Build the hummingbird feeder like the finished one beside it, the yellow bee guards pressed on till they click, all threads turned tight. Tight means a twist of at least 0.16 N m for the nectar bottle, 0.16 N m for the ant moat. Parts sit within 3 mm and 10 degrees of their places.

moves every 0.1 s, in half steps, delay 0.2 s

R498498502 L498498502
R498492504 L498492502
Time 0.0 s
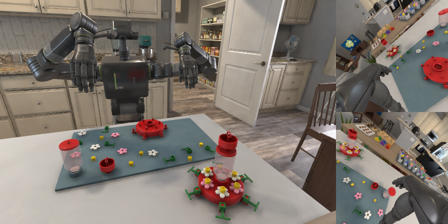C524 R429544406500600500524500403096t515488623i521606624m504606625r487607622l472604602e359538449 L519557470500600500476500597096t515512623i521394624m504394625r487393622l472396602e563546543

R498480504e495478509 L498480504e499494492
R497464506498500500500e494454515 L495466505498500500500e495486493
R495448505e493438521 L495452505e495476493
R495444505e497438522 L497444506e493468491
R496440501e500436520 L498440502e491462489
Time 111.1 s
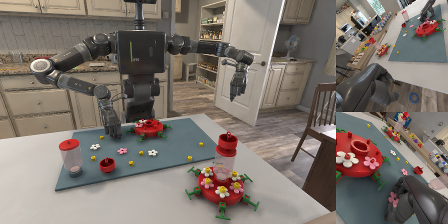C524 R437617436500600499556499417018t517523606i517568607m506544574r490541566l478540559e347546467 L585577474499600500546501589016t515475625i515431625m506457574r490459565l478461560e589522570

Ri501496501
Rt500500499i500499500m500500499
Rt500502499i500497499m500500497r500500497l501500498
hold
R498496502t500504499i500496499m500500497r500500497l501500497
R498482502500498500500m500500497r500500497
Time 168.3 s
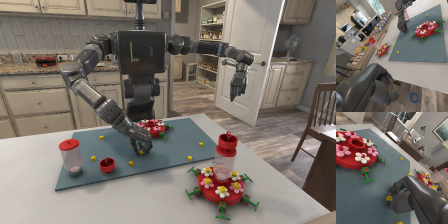C524 R472612400500600500597500524009t515534625i524559626m507557626r490541566l479539559e395544443 L585577474499600500546500589016t515475625i515431625m506457574r490459565l478461560e589522570

R499460522t501509497i499495498r500500497l501501497
R500450550
R502446581t500508498r500500497l500500498
R502448601r500500497l500500498e435470504
R502454611500498498500e443470505
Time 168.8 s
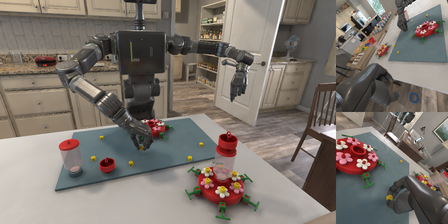C524 R472605406500600499597500524008t516536624i524559625m507558626r490541561l479540555e387541443 L585577474499600500546500589016t515475625i515431625m506457574r490459565l478461560e589522570

R502462611e455472505
R502472601r499501499l500501499
R502488585
R501500557502500500500
R501508528r500501499
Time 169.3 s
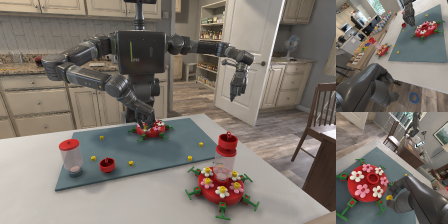C524 R473596431501600499597500524008t515536625i524559625m507558626r490541558l479541553e376535444 L585577474499600500546500589016t515475625i515431625m506457574r490459565l478461560e589522570

R499508508
hold
R498502500
hold
hold
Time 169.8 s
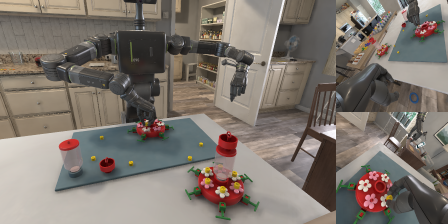C524 R473597436500600500597500524008t515536625i524559625m507558626r490542558l478541552e376536444 L585577474499600500546500589016t515475625i515431625m506457574r490459565l478461560e589522570

hold
R498500498
R497502496
R497504496
R496504500
R498504500
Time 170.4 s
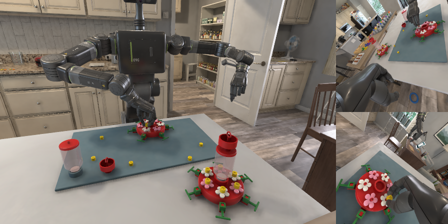C524 R473598435500600500597500524008t515536625i524559625m507558626r490542558l478541552e376536444 L585577474499600500546500589016t515475625i515431625m506457574r490459565l478461560e589522570

R498504502
R498504500
R498504502
hold
R498504502
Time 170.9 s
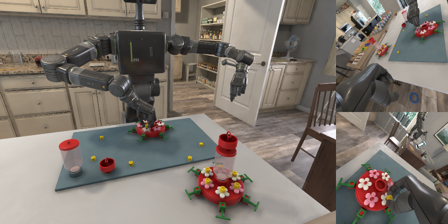C524 R473599435500600500597500524008t515536625i524559625m507558626r490542558l478541552e376537444 L585577474499600500546500589016t515475625i515431625m506457574r490459565l478461560e589522570

R498506502
R498508500
R498510500
R498510500
R498498500
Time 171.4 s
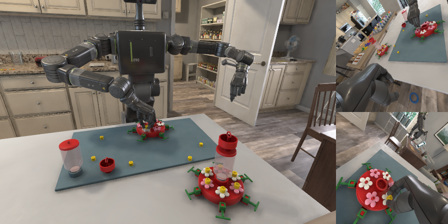C524 R473601436500600500597500524008t515536625i524559625m507557625r490542558l478541552e376538445 L585577474499600500546500589016t515475625i515431625m506457574r490459565l478461560e589522570

hold
hold
hold
hold
hold
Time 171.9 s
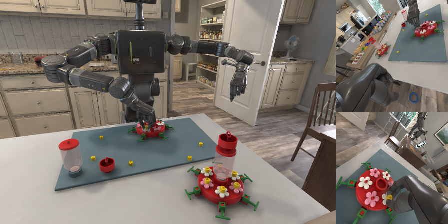C524 R473601436500600500597500524008t515536625i524559625m507557625r490542558l478541552e376538445 L585577474499600500546500589016t515475625i515431625m506457574r490459565l478461560e589522570

Ri500496499
Rt500504499i500498500m500498499
Rt500499500i499500500m500501500
Ri499501500
Rt500498500i500502500m500502500
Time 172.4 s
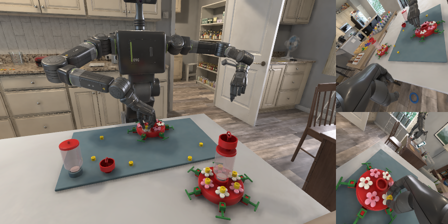C524 R473601435500600500597500524009t515535625i524560626m507558626r490542558l478541552e376538445 L585577474499600500546500589016t515475625i515431625m506457574r490459565l478461560e589522570

Rt500498500i500502500m500502500
Rt500497500i500503500m500504500
Rt500495500i500504500m500505500r500500502l500500502
Rt500497500i500502500m500503500r500500504l500499503
Rr500499503
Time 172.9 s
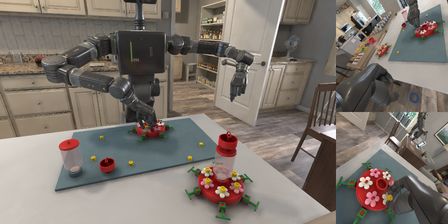C524 R473601435500600500597500524017t515531625i524564626m507563625r490542558l478541553e376538445 L585577474499600500546500589016t515475625i515431625m506457574r490459565l478461560e589522570

Ri500499500r500500502
R498494502r500500502l500500502
R500486504r500500502
R500484504r500500502
Rr500500502l501500502
Rr500500502
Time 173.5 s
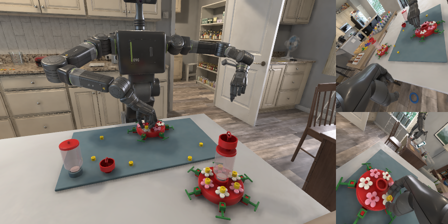C524 R473600436500600500597500524020t515529625i524564626m507564625r490541563l478540557e376537444 L585577474499600500546500589016t515475625i515431625m506457574r490459565l478461560e589522570

hold
Rr500499501l500499501
Rt500506500i500496500m500496500r500499501
Rt500508500i500494500m500494500r500499501
Ri500494500
Rt500507499i500493499m499494499
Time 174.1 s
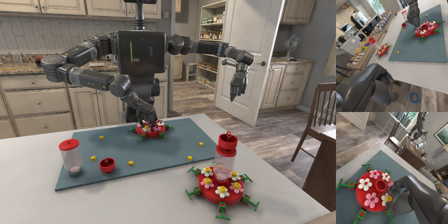C524 R473599436500600500597500524012t515534625i524560626m507560626r490540566l478539559e376537444 L585577474499600500546500589016t515475625i515431625m506457574r490459565l478461560e589522570

Rt500502499i500493500m499494500
Rt500505498i500498499m500499499
Rt501511496i499497498m500498498r500500499l501500499
Rr500500497l501501498
Rt501509498m500497499l501500497
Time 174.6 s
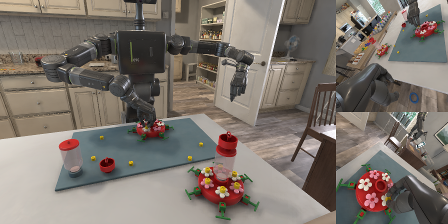C524 R473599436500600500597500524003t515538624i524555625m506557625r490540566l479539559e376537444 L585577474499600500546500589016t515475625i515431625m506457574r490459565l478461560e589522570

R498504500i499498499m500497499r500500497
R496508501t501506498i499497499r500500497l500500498
R496512501t501507497m500496498r500500497l500500498
R494518501t501508497i499497499m500495498r500500497l500501498
R492526503t501509497i499496499l500501498
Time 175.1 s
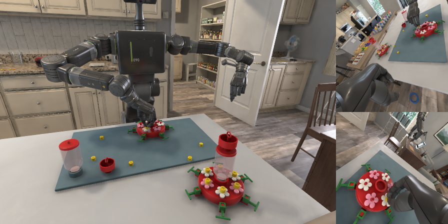C524 R473599436501600499597499524000t515543623i523554624m506557625r490540561l479539555e376537445 L585577474499600500546501589016t515475625i515431625m506457574r490459565l478461560e589522570

R492530503t501511496m499494497r500501498l500501498
R492532503r500501498l500501498
hold
Ri499496498r500501498l500501498
hold
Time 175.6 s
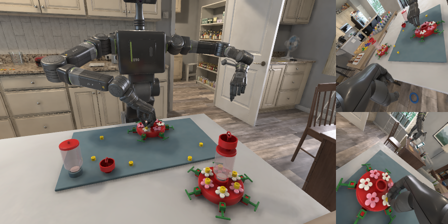C524 R473599436502600499597499524000t514543623i523553625m506557625r490541558l478541552e376538445 L584577474500600500546501589016t515475625i515431625m506457574r490459565l478461560e589522570

hold
Rr499501499
hold
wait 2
R496512500t502507498i499497499m500495498r500501501l500500501
R496498498500500500500t502498500i500504500m501501499r500499504l501499503
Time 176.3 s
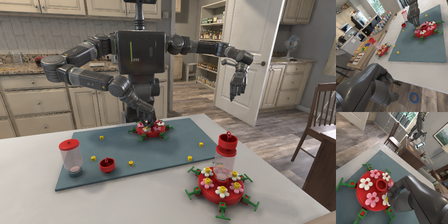C524 R473599436501600499597499524000t514543623i523553624m506557625r490542556l478542551e376538445 L584577474499600500546501589016t515475625i515431625m506457574r490459565l478461560e589522570

R498490498500500500500t501487502i501511501m501507500r500498508l501498507
R498484498t501483502i501513501m500510500r500499506l500498505
R498468500t500484502m500508501r500500503l500499502
R497458494500502500500t500492500r500500502l500500502
R493460463500510500500t500498500r500500502
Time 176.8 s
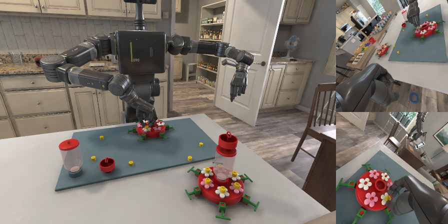C524 R473597436501600499597499524023t515529625i524566625m506566625r490541563l478539557e375537445 L585577474499600500546500589016t515475625i515431625m506457574r490459565l478461560e589522570

R485474426500522500500r500500502e499480496
R480494399502530500500l501500501e502488496
R479508389502532500500r500499501e508500497
R480516387500532500500e519506494
R480520385500532500500e525508493
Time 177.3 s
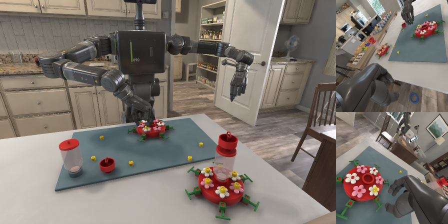C524 R470592418501600500600499507026t515526625i524568625m506567625r490541566l479539559e375534444 L585577474499600500546500589016t515475625i515431625m506457574r490459565l478461560e589522570

R480522387500534500500e531508492
R481524391500532500500e535508492
R482526399500530500500e539512493
R484528413500526500500
R487532442498518502500
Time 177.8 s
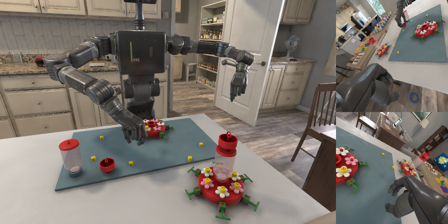C524 R466598391500600501598500480026t515526625i524568625m506567625r490540566l479539559e383536442 L585577474499600500546500589016t515475625i515431625m506457574r490459565l478461560e589522570

R492530471
R497522492
hold
R498502502
hold
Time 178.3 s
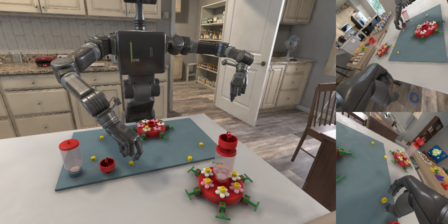C524 R464604383500600500596501472026t515526625i524568625m506567625r490540566l479539559e388539442 L585577474499600500546500589016t515475625i515431625m506457574r490459565l478461560e589522570

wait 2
R498510502
R498522504
R497532506
R500530504
R498524502
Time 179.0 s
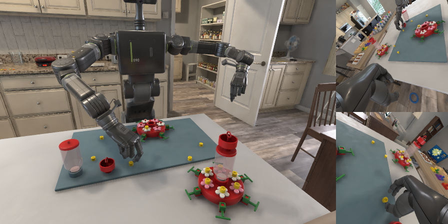C524 R464607383499600500596501472026t515526625i524568625m506567625r490540566l479539559e389541442 L585577474499600500546500589016t515475625i515431625m506457574r490459565l478461560e589522570

R498516500
hold
R498502502
hold
hold
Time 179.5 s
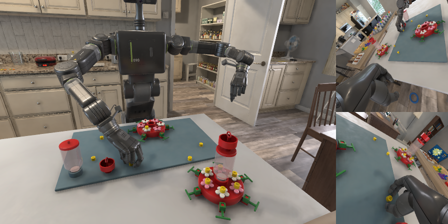C524 R464612384500600500596500473026t515526625i524568625m506567625r490540566l479539559e390543443 L585577474499600500546500589016t515475625i515431625m506457574r490459565l478461560e589522570

Rt500506500i500495500m500495500
hold
Rt500506500i500495500m500495500
Rt500505500i500494500m500495500
Rt500505500i500495500m500495500
Rt500506500i500494500m500495500
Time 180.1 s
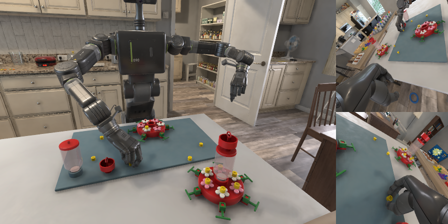C524 R464612384499600500596501472014t515533625i524561626m506561625r490540566l479539559e390543443 L585577474499600500546500589016t515475625i515431625m506457574r490459565l478461560e589522570

Rt500501500i499499500m500495500
Rt500504498i499498499m500499499
Rt500509497i499496498m500498498r500500498l500500499
Rr500500497l500500497
R498490504m500497499r500500497
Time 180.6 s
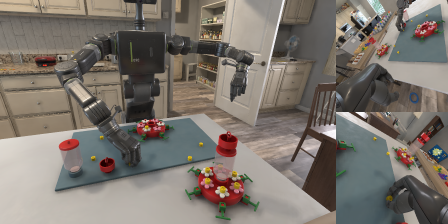C524 R464612384499600500596501473009t515534625i524558626m506558625r490540566l479539559e390543443 L585577474499600500546500589016t515475625i515431625m506457574r490459565l478461560e589522570

R499476506r500500497l501500498
R504462521r500500497l501501498
R508456547e460468499
R515458578r500501498l500501498e449466502
R518462599t501508498m499496498r500501498l500500498e449468504
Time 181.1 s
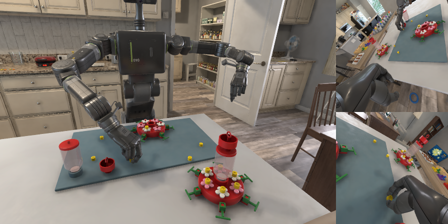C524 R465606388499600500596501473008t515535625i524558625m507558625r490540561l479540555e386540442 L585577474499600500546500589016t515475625i515431625m506457574r490459565l478461560e589522570

R521468609r500501498l500501498e457474505
R522470612502500498500i499495499r500501498e465478506
R524474612e475482505
R524474612
R522474614
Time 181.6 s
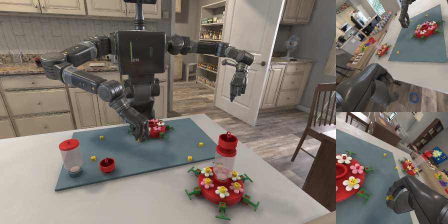C524 R471599413500600500596500472007t516536625i524558626m506557625r490541558l479541552e376533444 L585577474499600500546501589016t515475625i515431625m506457574r490459565l478461560e589522570

R522474612
R522474614
R522476612
R522480612
R523490608t499508498r500501499
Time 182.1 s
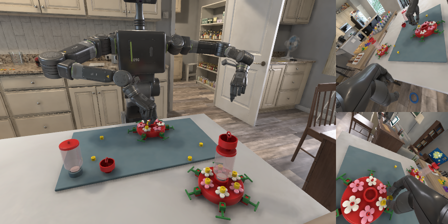C524 R477593440500600500596500472007t516536625i524558626m506557625r490541558l479541552e375534444 L585577474499600500546500589016t515475625i515431625m506457574r490459565l478461560e589522570

R519504591e535522494
R512520566
R505528541
R502524518
R500514504
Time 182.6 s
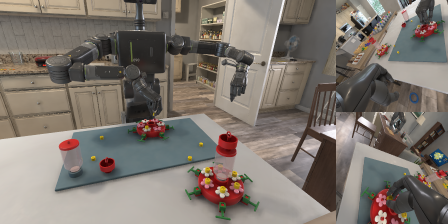C524 R481595460500600500596500472007t515536625i524558626m506557625r490542557l479541552e382540444 L585577474499600500546501589016t515475625i515431625m506457574r490459565l478461560e589522570

hold
R498502500
R498500500
hold
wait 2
R498500498
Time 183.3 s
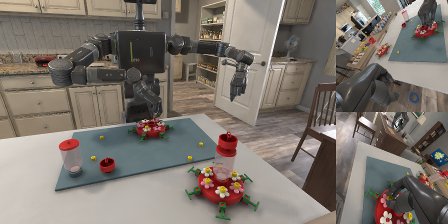C524 R482597460500600501596500472007t515536625i524558626m506557625r490542557l479541552e382542444 L585577474499600500546500589016t515475625i515431625m506457574r490459565l478461560e589522570

R496504498
R496506498
hold
R498502500
R498504500
R498504500
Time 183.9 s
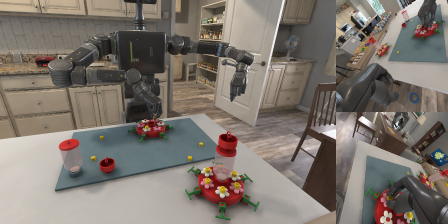C524 R481598460500600501596500472007t515536625i524558626m506557625r490542557l479541552e382542444 L585577474499600500546500589016t515475625i515431625m506457574r490459565l478461560e589522570

R500504500
R500504500
R498504502
R498504502
R498506500
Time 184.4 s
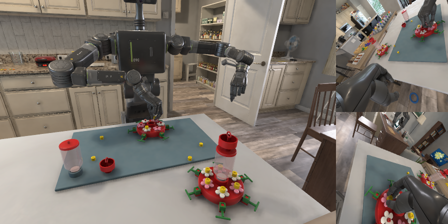C524 R482599460500600500596500472007t515536625i524558626m506557625r490542557l479541552e382543444 L585577474499600500546500589016t515475625i515431625m506457574r490459565l478461560e589522570

R498508500
R498508500
R498510500
R498498500
Rt499508497m501498499
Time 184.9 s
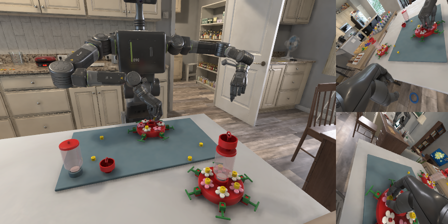C524 R482601460500600501596500472007t515535625i524557626m506557625r490542557l479541552e382544445 L585577474499600500546501589016t515475625i515431625m506457574r490459565l478461560e589522570

hold
hold
hold
hold
Rt501506498
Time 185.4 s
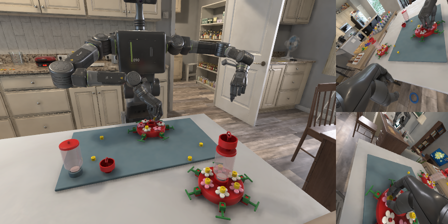C524 R481601460500600501596500472007t514536624i524557626m507558625r490542557l479541552e382544445 L585577474499600500546500589016t515475625i515431625m506457574r490459565l478461560e589522570

Rt500503499i499498499m500499499
Rt500499500i500501500m500501500
Rt500499500
Rt500498500i500502500m500502500
Rt500498500i500503500m500503500
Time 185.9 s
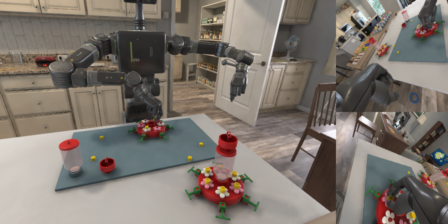C524 R481601460500600501596500472010t514534624i524558626m507559625r490542557l479541552e382544445 L585577474499600500546500589016t515475625i515431625m506457574r490459565l478461560e589522570

Rt500496500i500505500m500505500
Ri500505500r500499502l500500502
Ri500503500m500501500r500497504l500500503
Rt501499500r500499506l500498505
Rr500500504l500499503
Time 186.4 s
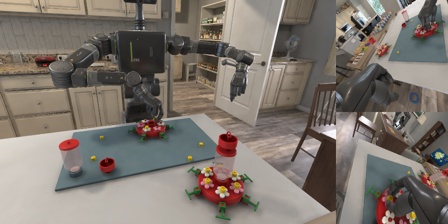C524 R481601460500600501596500472020t514530624i524564626m507564625r490541559l478541554e382544445 L585577474499600500546500589016t515475625i515431625m506457574r490459565l478461560e589522570

R498492500r500501503
R500484500498500500500r500500502l500500502
R500484500r500500502
hold
Rr500500501l501499501
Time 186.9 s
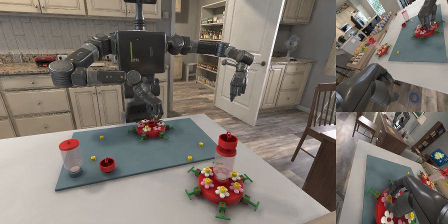C524 R482599460500600500596500472019t515530624i524564626m507563625r490541565l478540559e382543444 L585577474499600500546500589016t515475625i515431625m506457574r490459565l478461560e589522570

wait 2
Rt500505500i499494500m500496500
Rm500495500
Rt500505500i500493500m500495500
Rt500505500i500493500m500495500
Rt500505500i500494500m500495500
Rt500500499i500495499m500495500
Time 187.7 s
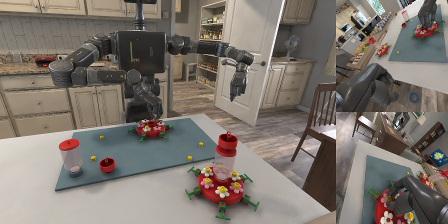C524 R482599460500600500596500472008t515535625i524557626m507558625r490541566l479539560e382543444 L585577474499600500546500589016t515475625i515431625m506457574r490459565l478461560e589522570

Rt500503499m499499499
Rt501509497i499495498m499497498r500500498l500500499
Rr500500497l500500497
R496504500t501508498
R496508500t501506498i499497498m500497498r500500497l501500497
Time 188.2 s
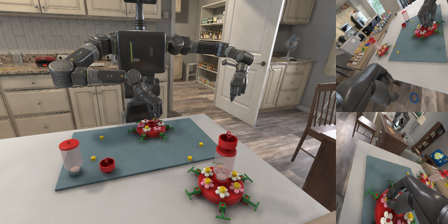C524 R482599460500600500596500472000t515540623i524552625m506555625r490541565l479539559e382543444 L585577474499600500546500589016t515475625i515431625m506457574r490459565l478461560e589522570

R494512499t501507498i499496498m500496498r500500497
R494518499t501508497l501501498
R492526499i498495499m500495498r499500497l500500498
R492528499t501509496i498495498l500500498
R492528499
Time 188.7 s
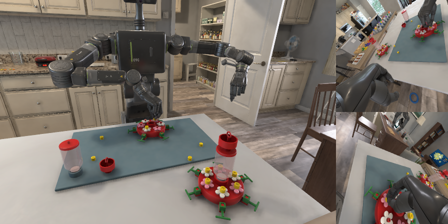C524 R482599460501600499596499473000t515541623i524551624m506555625r491540561l479540555e382544445 L584577474500600500546501589016t515475625i515431625m506457574r490459565l478461560e589522570

Rm500494497r500501498l500501498
hold
hold
R494510497t501508498i499496499m500495498
R496498498500500500500t501501500i500503500m500501499r500500502l500500502
R498490498t500490502i501511501m500508500r500499504l500499503
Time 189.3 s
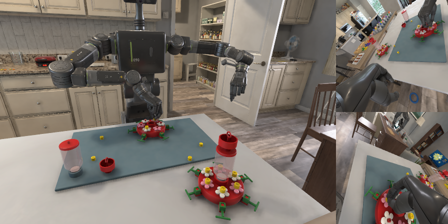C524 R482599460501600499596498473000t515541622i523551624m506556625r490541557l479540552e382544445 L584577474499600500546501589016t515475625i515431625m506457574r490459565l478461560e589522570

R498484498t500485502i501515501m500511501r500499508l500499506
R498468500i500513500m500510501
R494456497500504500500i500507500l501500504
R484458482500516500500t500497500
R470470462500532500500e478484501
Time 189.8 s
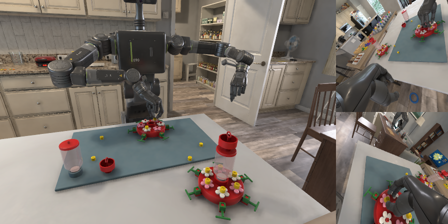C524 R481595460501600499596498473023t515528625i524566625m506567625r490540565l478539558e381541444 L585577474499600500546500589016t515475625i515431625m506457574r490459565l478461560e589522570

R455486444500550500500e467492508
R444494431500562500500
R439502424502566500500
R437506422500568500500
R437510422500568502500
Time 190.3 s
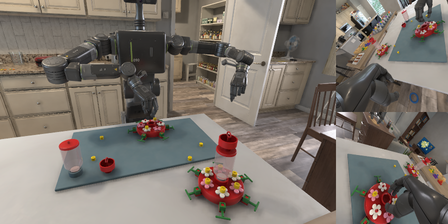C524 R472590448501600499581499441026t515526624i524568625m506568625r490540566l479539559e373540446 L585577474499600500546501589016t515475625i515431625m506457574r490459565l478461560e589522570

R437510422500568502500
R437510422500568500500e487502506
R437510422500566500500
R437510422500566500500
R439510422500568500500
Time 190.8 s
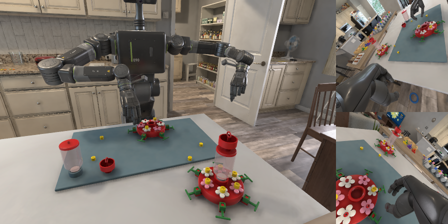C524 R457593429501600499536499407026t515526624i524568625m506568625r490540566l479539559e368542449 L585577474499600500546500589016t515475625i515431625m506457574r490459565l478461560e589522570

R439510422500568500500
R439510424500566502500
R437510424500568502500e515502494
R439510424500568500500e519500492
R439512424500566500500
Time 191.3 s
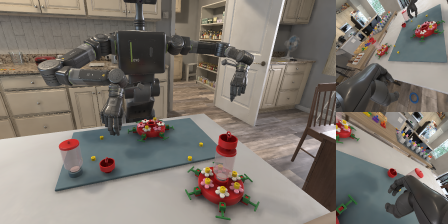C524 R443596410500600500480500402026t515526624i524568625m506568625r490540566l479539559e370544449 L585577474499600500546501589016t515475625i515431625m506457574r490459565l478461560e589522570

R441516426500562500500
R449518439500554500500
R459518453500544500500
R473522471500526500500
R484526482498512500500
